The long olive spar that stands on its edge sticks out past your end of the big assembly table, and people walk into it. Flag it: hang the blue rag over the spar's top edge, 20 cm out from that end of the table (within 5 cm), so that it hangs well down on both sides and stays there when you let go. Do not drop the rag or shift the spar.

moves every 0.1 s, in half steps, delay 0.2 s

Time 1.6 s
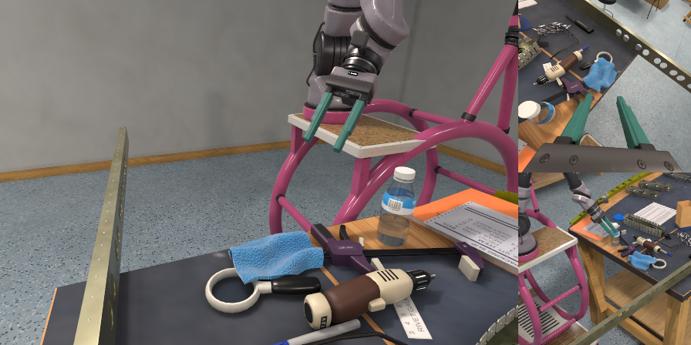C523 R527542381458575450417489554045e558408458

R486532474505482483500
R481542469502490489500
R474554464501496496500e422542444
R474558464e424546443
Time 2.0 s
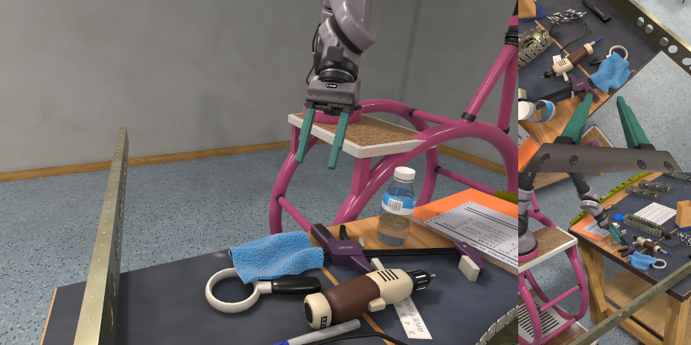C523 R524549375476583449409499541045e547410453

R477550471e440542453
R489530482e461528472
Re482512489
R500498500
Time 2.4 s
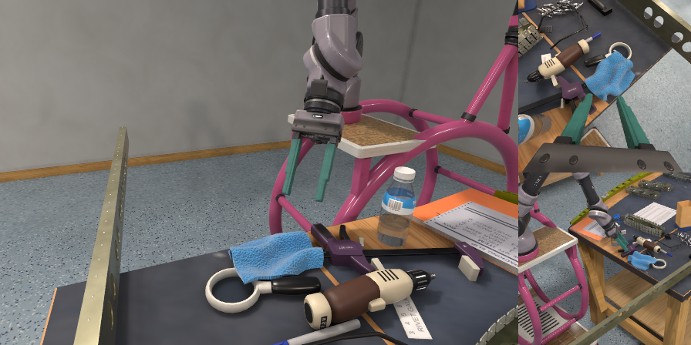C523 R519560369477583449409500541045e533419442

hold
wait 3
R504496501
hold
hold
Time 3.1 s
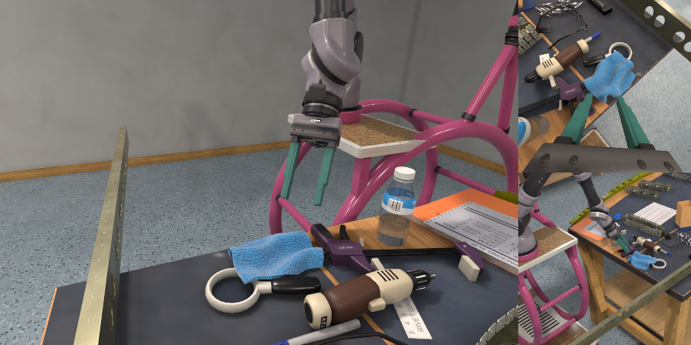C523 R518562368477583449409500541045e530420441

R500502498
R495518485
R489536469
R489544467
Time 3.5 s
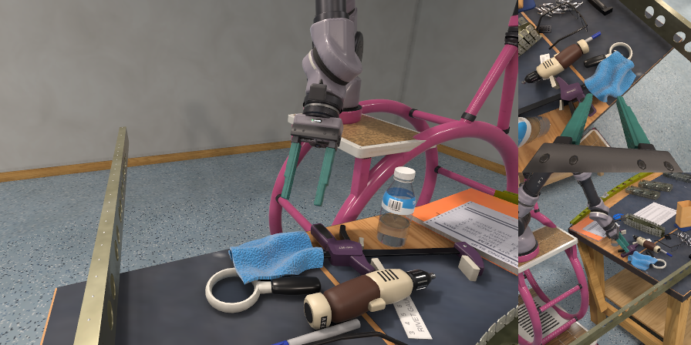C523 R518562368477583449409500541045e530421440

R492542475498500500460
R495538483498500500460
R494534489500500500460
R497520494500500500463
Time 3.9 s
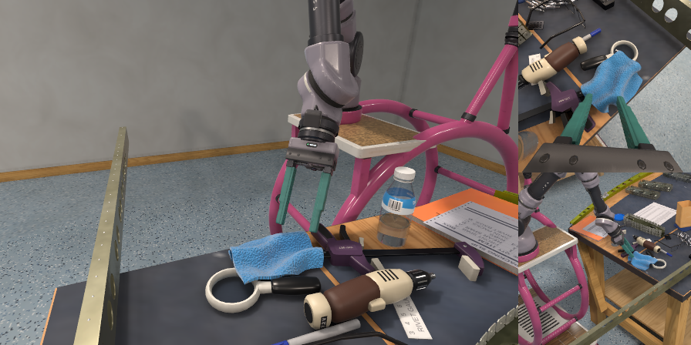C523 R516572361477583449409500541045e526428432

hold
hold
hold
hold
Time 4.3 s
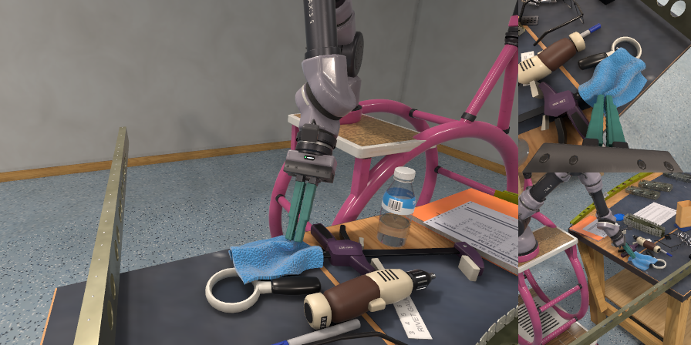C523 R515576360477583449409500541003e523433428

hold
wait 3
R498468500
R494438499
R492418499
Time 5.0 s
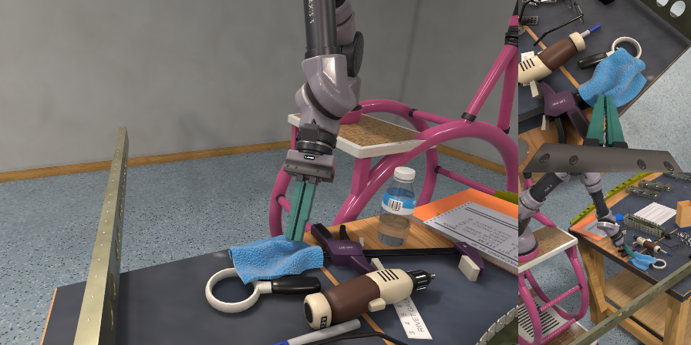C523 R515575360477583449409500541003e523433428

R488412498500502500500
R481408497500510500500
R477410498500516502500e587454539
R482424499500516502500e586466529
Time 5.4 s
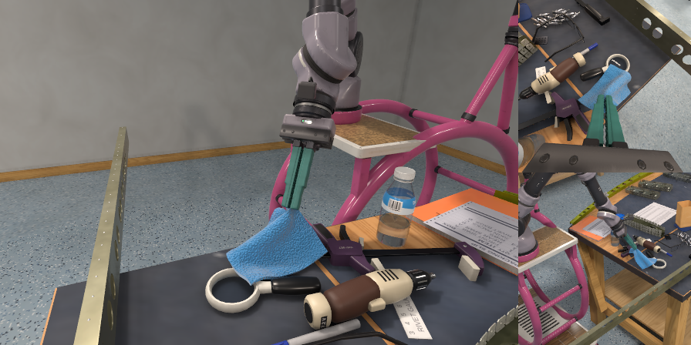C523 R512558359476583449409500542003e530422438

R488446500500514500500e575480514
R490462502500512500500
R489462496498510502500e546492509
R489460496498508502500e492488524
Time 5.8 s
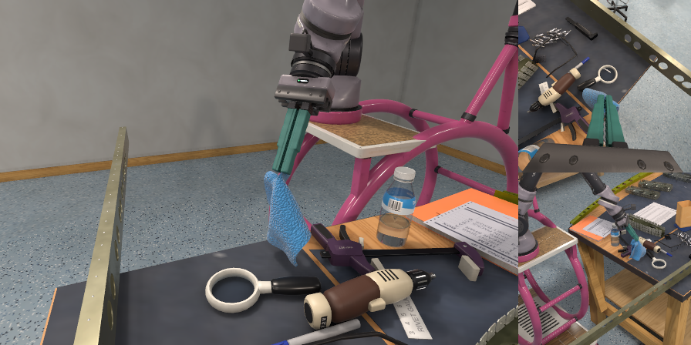C523 R508544359471583452414500551003e547414445

R486462502500510500500e465486532
R487456504502512500500e465484536
R486452502502512500500e473486535
R490460500500508500500
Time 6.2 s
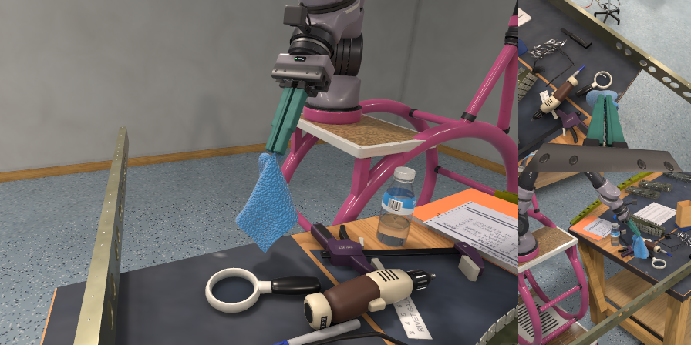C523 R506535358467582453418500557002e549412449

R496482501500504500500
hold
hold
hold
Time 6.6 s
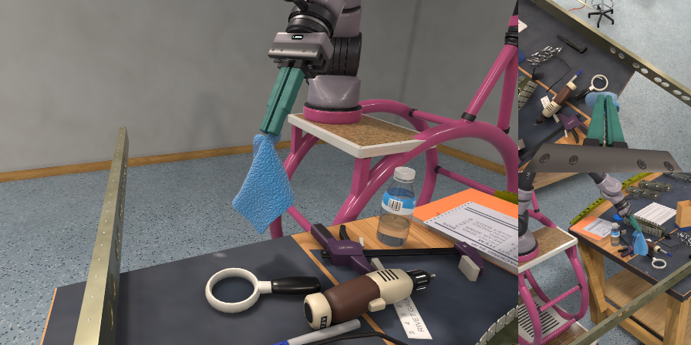C523 R504529358465582455421500561002e546410454

hold
R502498502
hold
hold
